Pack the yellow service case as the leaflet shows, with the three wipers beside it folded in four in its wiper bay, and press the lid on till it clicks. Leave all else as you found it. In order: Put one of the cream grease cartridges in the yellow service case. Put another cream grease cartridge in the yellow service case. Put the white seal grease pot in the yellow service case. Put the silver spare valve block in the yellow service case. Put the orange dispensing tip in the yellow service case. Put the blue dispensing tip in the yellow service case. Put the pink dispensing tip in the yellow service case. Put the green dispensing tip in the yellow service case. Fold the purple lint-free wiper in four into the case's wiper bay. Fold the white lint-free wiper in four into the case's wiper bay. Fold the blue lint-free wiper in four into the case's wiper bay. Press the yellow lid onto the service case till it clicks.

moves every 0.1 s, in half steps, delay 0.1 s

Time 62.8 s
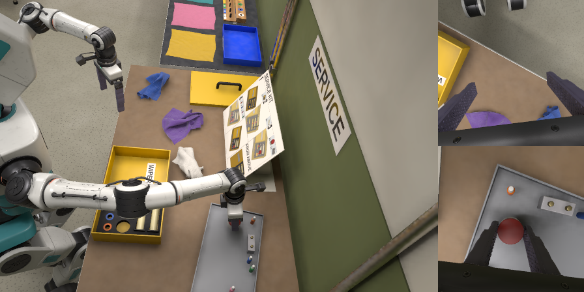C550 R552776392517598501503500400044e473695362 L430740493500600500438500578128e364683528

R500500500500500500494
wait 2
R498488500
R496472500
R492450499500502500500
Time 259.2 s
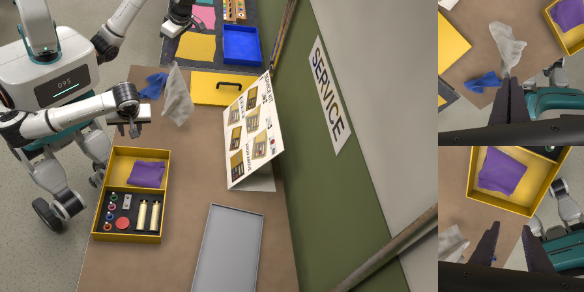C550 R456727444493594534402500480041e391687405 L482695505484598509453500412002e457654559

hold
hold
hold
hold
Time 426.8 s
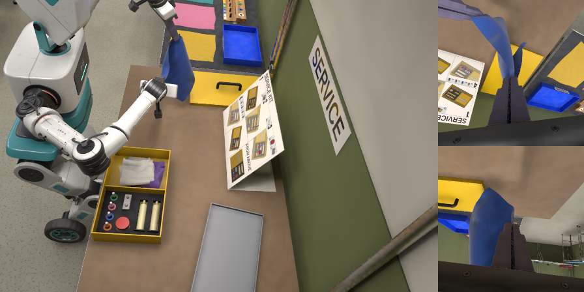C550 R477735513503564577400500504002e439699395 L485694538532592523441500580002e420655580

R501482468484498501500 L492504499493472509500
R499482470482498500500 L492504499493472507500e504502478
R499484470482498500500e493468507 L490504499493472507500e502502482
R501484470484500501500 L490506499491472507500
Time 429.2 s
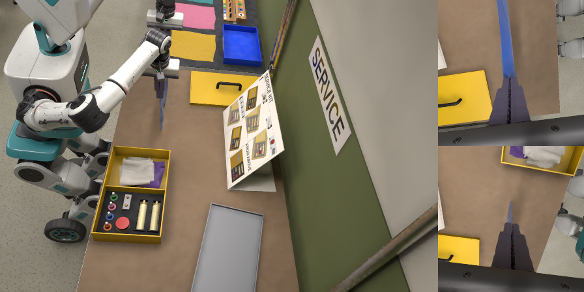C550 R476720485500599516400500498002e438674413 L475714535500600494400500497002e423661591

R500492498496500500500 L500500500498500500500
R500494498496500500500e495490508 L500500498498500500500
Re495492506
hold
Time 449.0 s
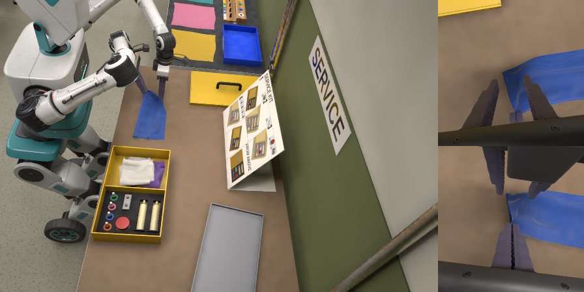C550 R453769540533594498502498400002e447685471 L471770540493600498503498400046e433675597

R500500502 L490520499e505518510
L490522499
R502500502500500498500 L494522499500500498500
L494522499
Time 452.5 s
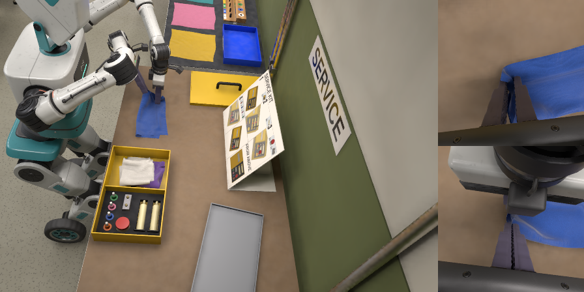C550 R454769541536593498502498400002e447684472 L467782540495600498503498400013e436684601

L499502492500500500494
L499500492
hold
hold
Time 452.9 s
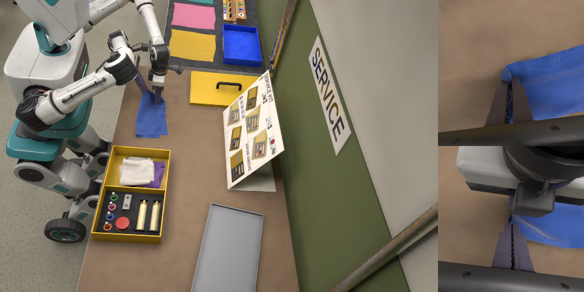C550 R454769541536593498502498400002e447684472 L467782539495600498503498400006e437683599

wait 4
L500500496500502500504
L500498496500502500495
L500498498
hold
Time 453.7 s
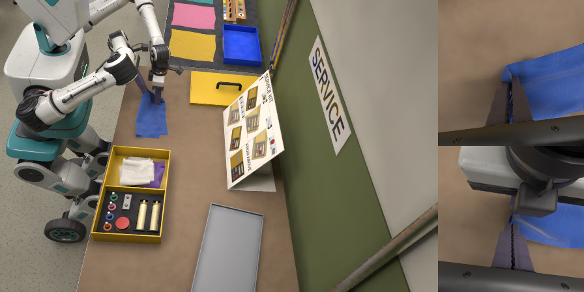C550 R454769541536593498502498400002e447684472 L467781538495600498502499400005e437683599

hold
hold
R502500500
hold
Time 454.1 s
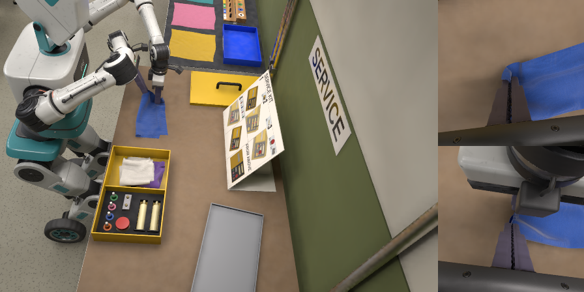C550 R453769541536593498502498400002e447684472 L467780538495600498502498400003e437683599

hold
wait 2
R500500500 L502504504
R500498500500500502500 L502498504
R500496498499500506500 L504490504500500502500
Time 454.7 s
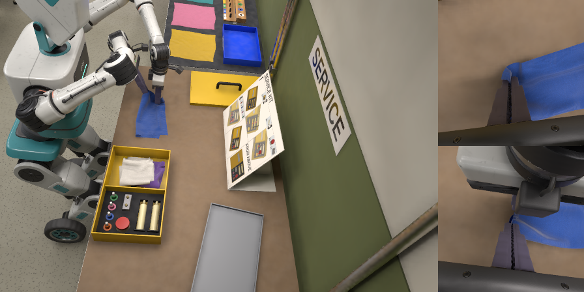C550 R454769541536593498502498400002e447684472 L468780538495600498502498400002e437683599

R500496498501500508500 L505484506
R500494498501500508500 L506478505500500502500
R498494496499500508500 L506474505502500504500
R498492496499500508500 L506474503
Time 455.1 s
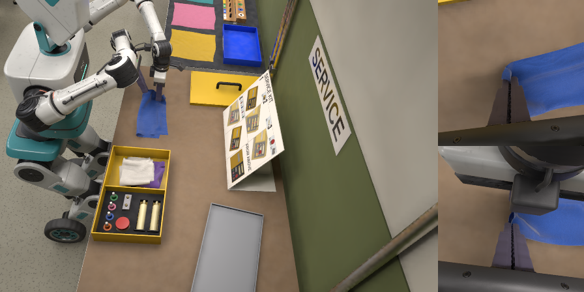C550 R453767540530595499502498400002e448685470 L469775539493600498502498400002e436682600

R500490496501500508500 L506474501502500504500
R500490496501500508500 L506474501502500504500
R498490496501500506500 L506476501502500504500
R498490498501498506500 L506476501500500504500
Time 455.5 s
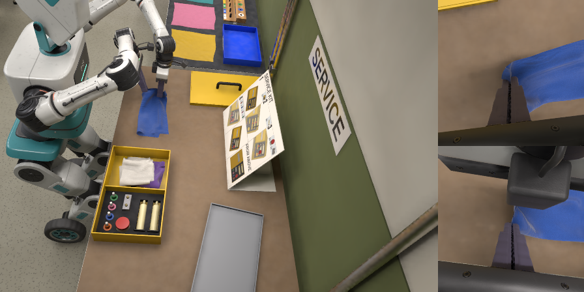C550 R453765540525597499502499400002e449685468 L470771539490600499502499400002e436681599

R498490498499498506500 L504476500500500504500
R500494498500500504500 L504484500
R500496498500500502500 L504490500502500502500
hold
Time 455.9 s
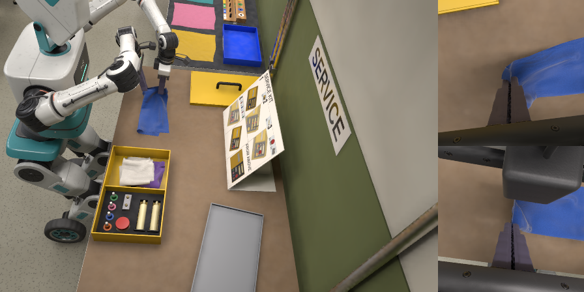C550 R453764539522598500503499400002e450686466 L471766539488599499502499400002e435680599

hold
L500500502
hold
hold
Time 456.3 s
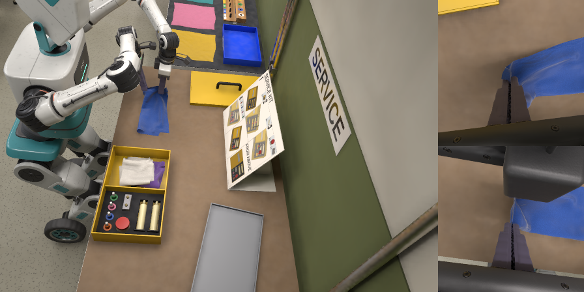C550 R453763539522598500503499400002e450686466 L471766539488599500502500400002e436680598

hold
R498494500 L500496498
R498486498500500502500 L502488496
R499472494 L503478492500500498500
R499462490502500502500 L505470490
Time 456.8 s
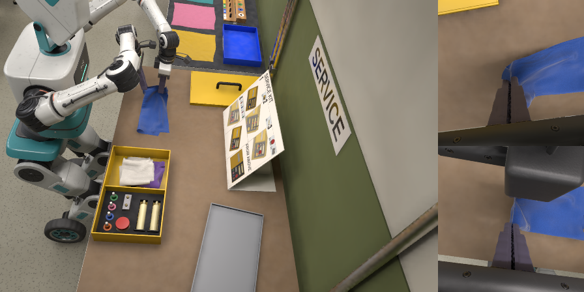C550 R453760538521598500503499400002e449684465 L471764539488599500502500400002e435679597

R499456488502500502500 L505464488500500498500
R499454488500500504500 L505462488500500498500
R499454488 L503460488
R501454486 L505458486
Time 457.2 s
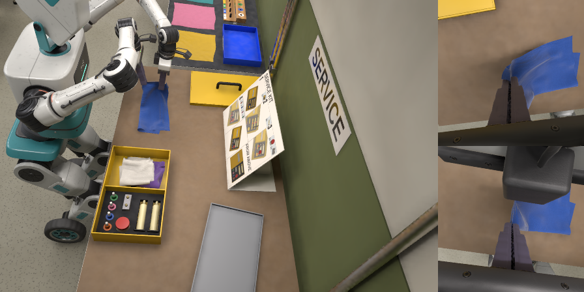C550 R453750536519598500503500400002e448681461 L471756536489599500502500400002e434676596

R501454486 L505456484e493478483
R501454486 L505456486
R501454486 L505454486
R501454486 L505456486
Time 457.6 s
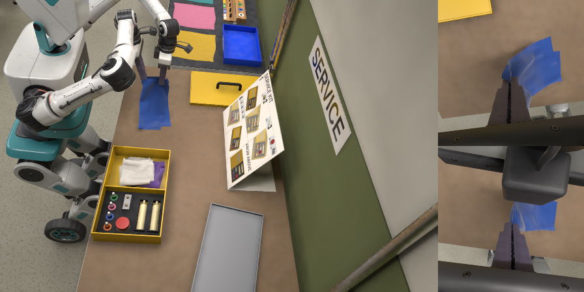C550 R454740533520598500503500400002e447677458 L472746533489599500502500400002e433672592

R501454486 L505456486
R503454486500498500500 L505456486500498498500
R503456484500494500500e489480485 L507456487500494498500
R504456482500490502500 L507456489500490500500
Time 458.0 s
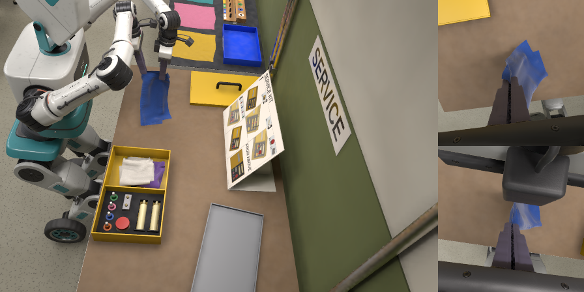C550 R455731529520598501505500400002e445673454 L473736530490599500504500400002e432669588

R506454482500490502500 L509456489500488500500
R506456482500488502500 L509456491500488500500
R506458482498488500500 L507456491500486500500
R505458484498486500500 L507458493500486500500
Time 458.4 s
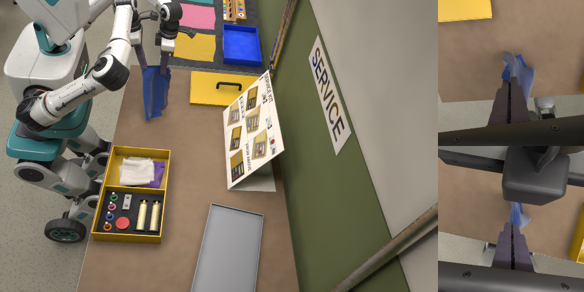C550 R456721526519598502513500401002e444671451 L474727528489599499513500401002e432666585

R505466488500484500500 L506466499500484500500
R507476493500480502500 L506476505500480498500
R508480495500478502500 L503482506500478498500
R508482495500478500500 L503482508500476500500
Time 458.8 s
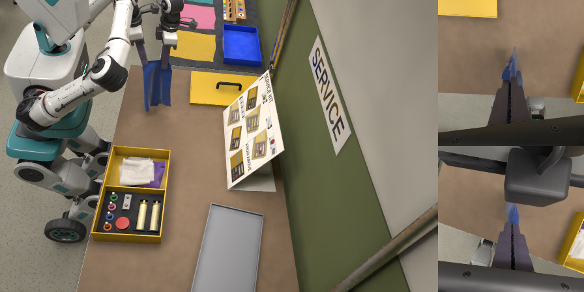C550 R458715524519598504525500403002e444670449 L475721528490599497524500403002e431665583

R508482495500478500500 L501482510500476500500
R508482497500478500500e493490491 L501484510500476500500
R508484497498476500500e485482491 L501484510500478500500
R506482495500476500500e491488491 L501482508500478502500e488488497
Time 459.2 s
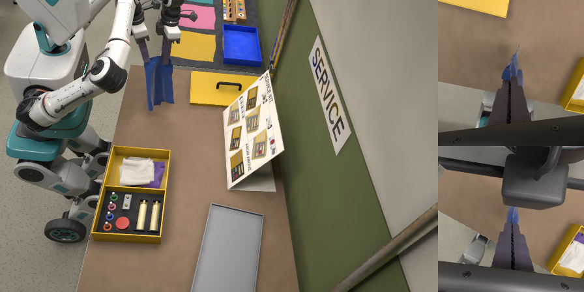C550 R459711523517598507543499410002e442669446 L475717530491599495543500410002e428663584

R508482497500478500500 L501482508500478500500e488488497
R508482497500478500500 L501482508502478500500
R506484497500478500500 L501482510500478500500
R506482495500478500500 L501482508500476500500
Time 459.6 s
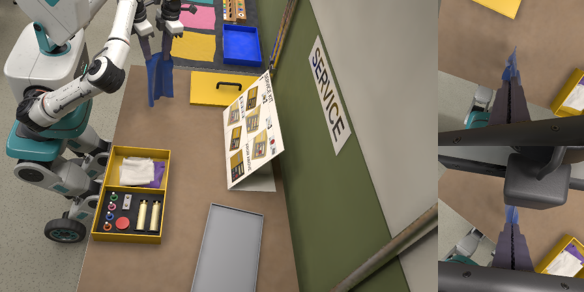C550 R461707522516598511558500419002e443669445 L476713532491599494557500418002e426661584

R508484495500478500500 L501484508500478500500
R506484497500480500500 L501486508500480500500
R504488498500484500500 L501488506500484500500
R502492498498490500500 L502492504500490500500
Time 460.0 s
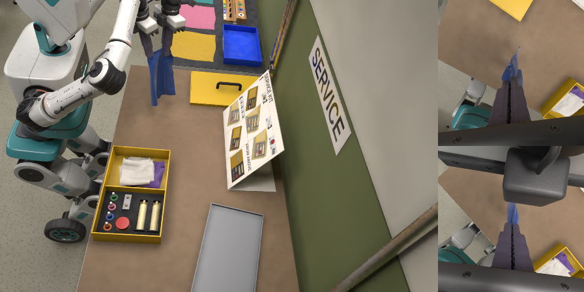C550 R462704521514598513568500427002e443670445 L476710533492599492568500427002e424660585

hold
hold
hold
hold
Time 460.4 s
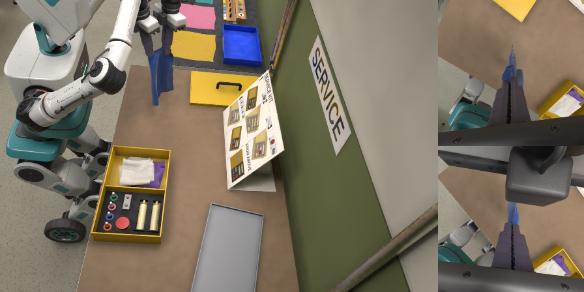C550 R463704521514598513571499429002e443670445 L476709533492599492570500429002e424659585

hold
hold
hold
hold
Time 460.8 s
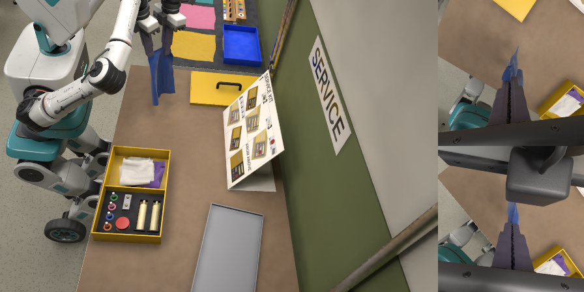C550 R463704521514598513571499429002e443670445 L476709533492599492570500429002e424659585

hold
hold
hold
hold
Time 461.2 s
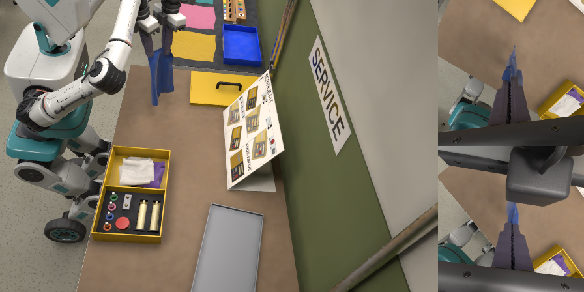C550 R463704521514598513571499429002e443670445 L476709533492599492570500429002e424659585

hold
hold
hold
hold
hold
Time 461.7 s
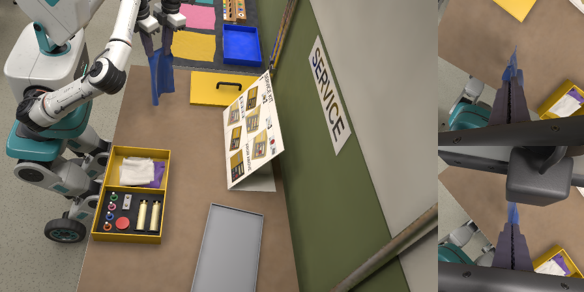C550 R463704521514598513571499429002e443670445 L476709533492599492570500429002e424659585

hold
hold
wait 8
R498502498500500502500 L500502502500500500500
R498504498498500504500 L498504502498500502500
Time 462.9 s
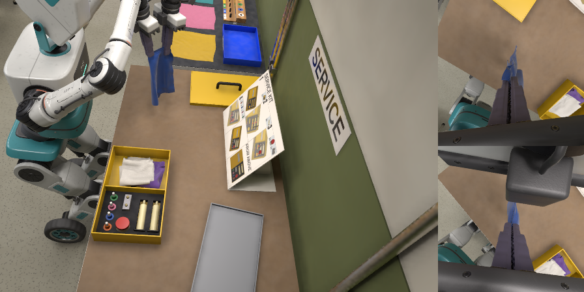C550 R463704521514598513571499429002e443670445 L476710533492599492570500429002e424659585

R498506498494500505500e495494510 L498510500495500506500
R496508500491500507500 L498514498493500507500
R494508497491500507500e493490515 L496514498493500507500
R494508495491502509500e493492515 L494514495491500507500
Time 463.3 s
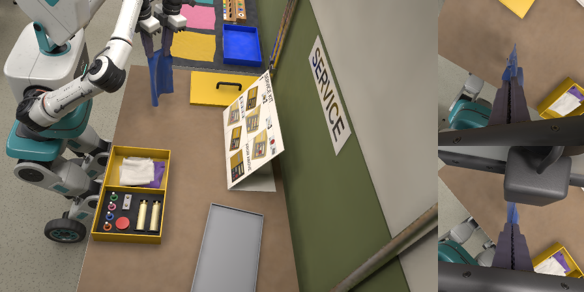C550 R462705521510599509571499430002e442669448 L475712533488599488571500429002e425661587

R494506495491502509500e494496520 L494516495491500507500
R496508498491500509500 L496516498491500509500
R496508498491500509500 L496516498491502509500
R496510498491500509500 L496516496491502507500
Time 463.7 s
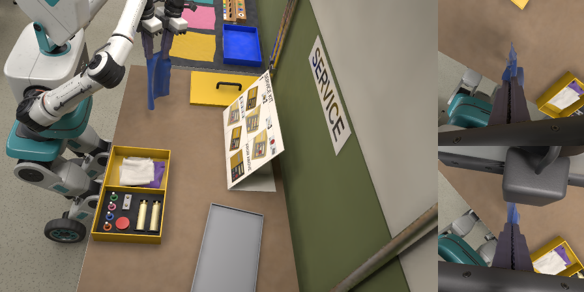C550 R462706520504600503571500429002e442669452 L474715532482597482571500429002e427664589

R494510495489500509500 L494516495491500507500
R494508495489500509500e494496520 L494516497491500507500
R496508498491500507500e492492519 L494516497491500509500
R496508498491502507500e492496519 L496516498493500509500
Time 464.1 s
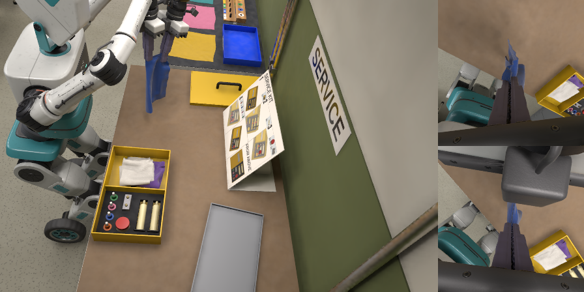C550 R461708520497600497571500430002e441668456 L472718531476594476570500429002e429667592

R496508498491502507500e496502522 L496516498493500507500
R496506498491500507500e498504520 L496514498491500507500
R496504496493500507500 L498510498
R498504498495500506500 L500508500498502504500
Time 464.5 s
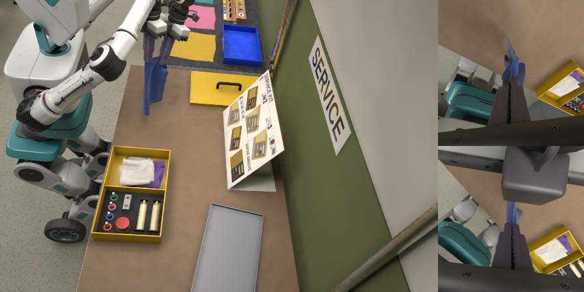C550 R460710520492599491571500429002e441669460 L471721531471591471571500429002e430670593

L500506500
L500504500500500500500
hold
hold
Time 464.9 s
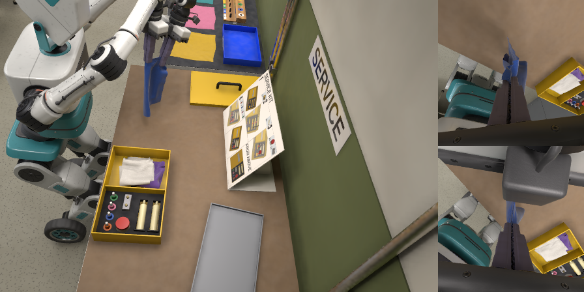C550 R461710520490599490571500429002e441669461 L471721530470591470570500429002e431670593

R498500498
hold
hold
hold
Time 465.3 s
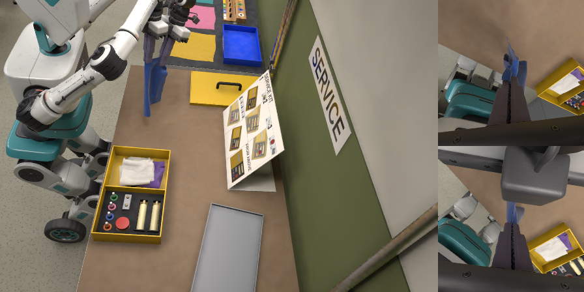C550 R460710519490599490571500429002e441669460 L471721530470591470570500429002e431670593

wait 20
L502502502500500500515
hold
hold
hold
hold
hold
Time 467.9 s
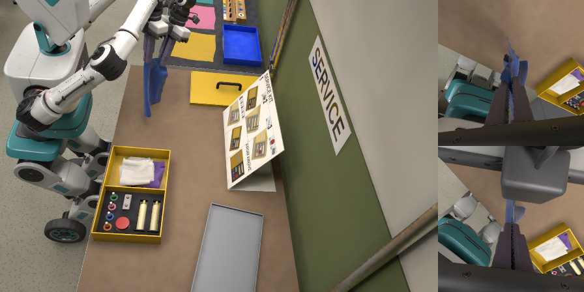C550 R460710519490599490571500429002e441669460 L471721531470591470571500429017e431670594

hold
hold
hold
L498502498
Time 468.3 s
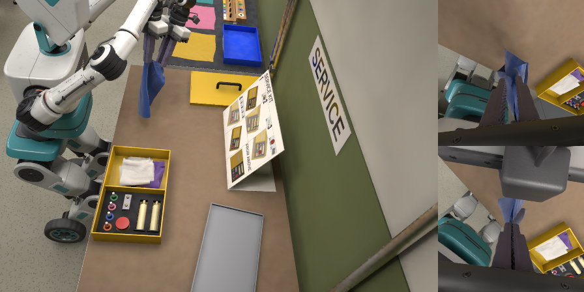C550 R460710519490599490571500429002e441669460 L471722531470591470571500429017e431670594

L498506498
L498508498
hold
L500502500
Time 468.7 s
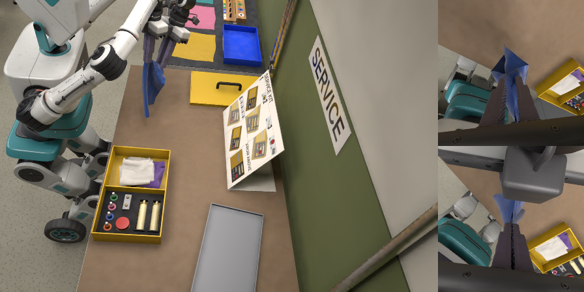C550 R460710519490599490571500429002e441669460 L471723530470591470570500429017e431670594

hold
hold
hold
hold
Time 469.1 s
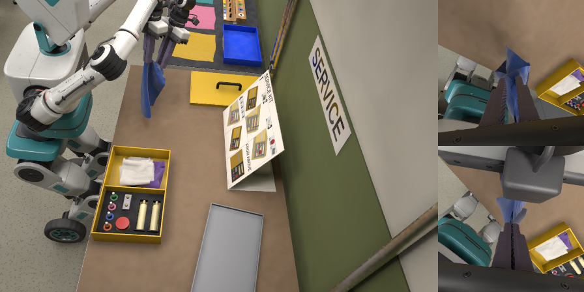C550 R460710519490599490571500429002e441669460 L471723530470591470570500429017e431671594

hold
hold
hold
hold
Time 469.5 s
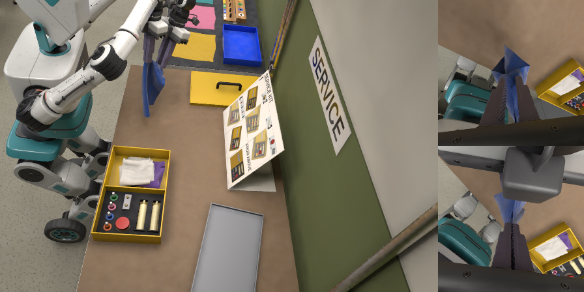C550 R460710519490599490571500429002e441669460 L471723530470591470570500429017e431671594

hold
hold
hold
hold
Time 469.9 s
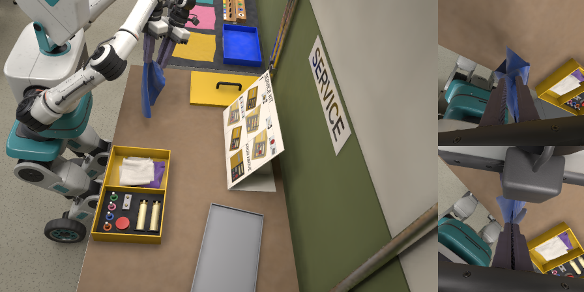C550 R460710519490599490571500429002e441669460 L471723530470591470570500429017e431671594

hold
hold
hold
hold
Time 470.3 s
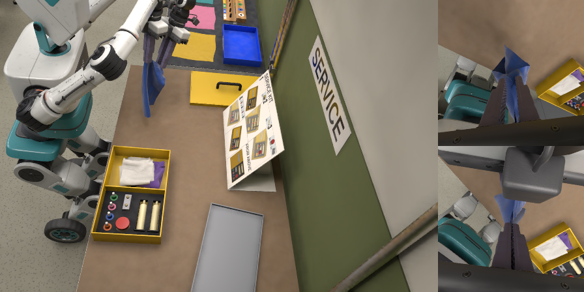C550 R460710519490599490571500429002e441669460 L471723530470591470570500429017e431671594

hold
hold
hold
hold
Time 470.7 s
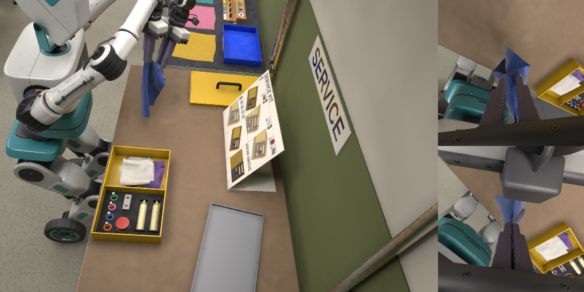C550 R460710519490599490571500429002e441669460 L471723530470591470570500429017e431671594

hold
hold
hold
hold
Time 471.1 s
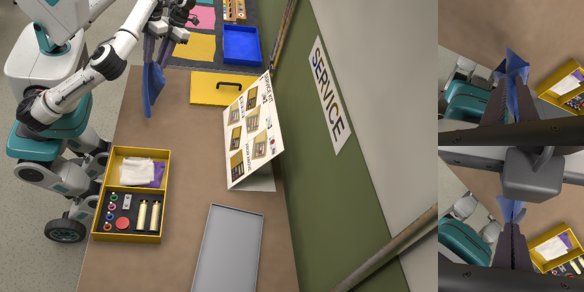C550 R460710519490599490571500429002e441669460 L471723530470591470570500429017e431671594

L500500500496500502500
L500502500494500505504
L500502500489500511500
L500502500487500515507
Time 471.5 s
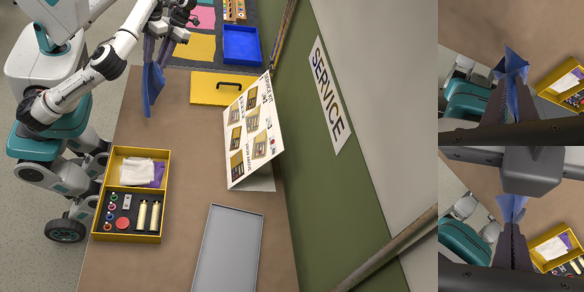C550 R460710519490599490571500429002e441669460 L471723530467589467570500429017e431672595

L502500502484500517500
L502500502482500517503
L502500500482500517500
L502502500482500517503
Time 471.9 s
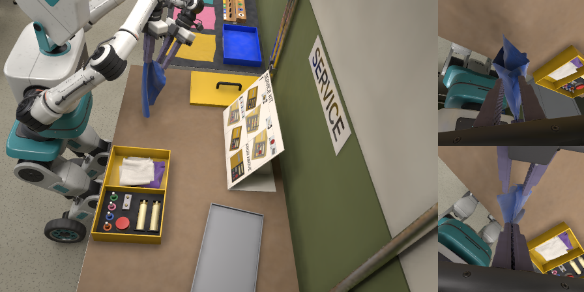C550 R460710519490599490571500429002e441669460 L471723530456578456570500429027e436679596

L502500500482500517500
L502500502482500519503
L502500502482500519500
L502500502482500517503
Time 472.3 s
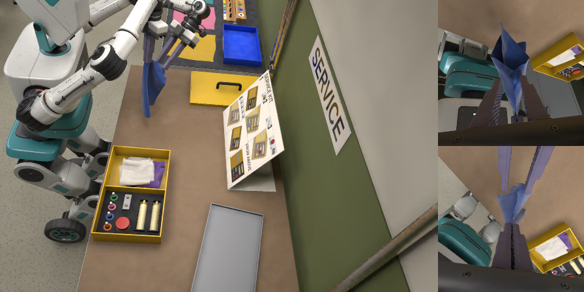C550 R460710519490599490571500429002e441669460 L472723531446565446570500429033e440686597

L502500502482500517500
L502498502482500517503
L502498502482500517500
L504498502485500515500
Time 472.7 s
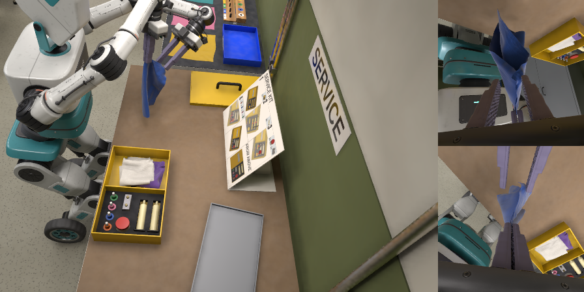C550 R460710519490599490571500429002e441669460 L472723531439550439571499429039e443693597

L502500502489500513500
L500500500493500507500
L500500500
hold
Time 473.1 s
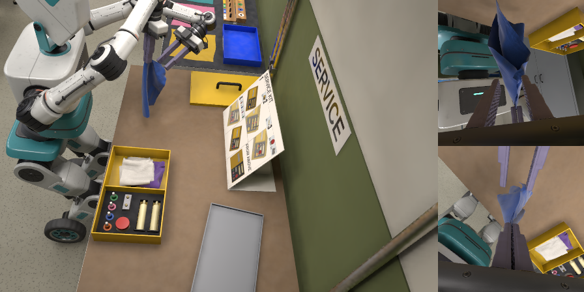C550 R460710519490599490571500429002e441669460 L473723532436543436571500429039e444696596

L500500500500500500500
hold
L500500500500500500503
hold
L498498498502500498507
L496496496506500495500
L496494496509500491506
L496494496509500491500
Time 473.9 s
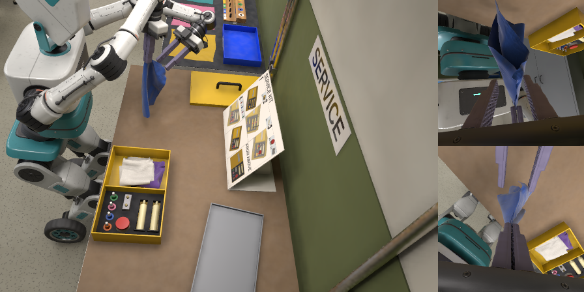C550 R460710519490599490571500429002e441669460 L472722531437546437571500429052e443694597

L496494496509500491504e490472499
L495496494509500491500
L493496491511500491500
L493502491511500491500
